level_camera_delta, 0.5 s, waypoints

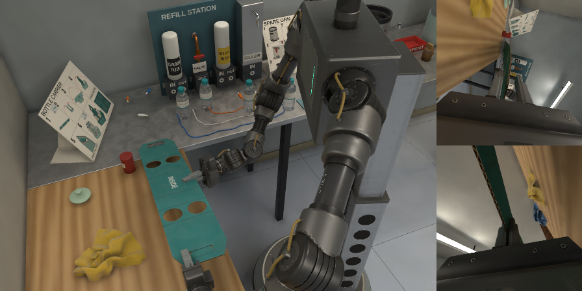R -166 1015 961, -83 -8 -55, 10 95 -29, 2. L -135 930 592, -33 20 92, -6 -98 19, 26. Base. Camera 1144, -3 66 75, 100 5 0

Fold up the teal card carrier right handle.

R500500499499500499498 L499501501500500500474 B500500500
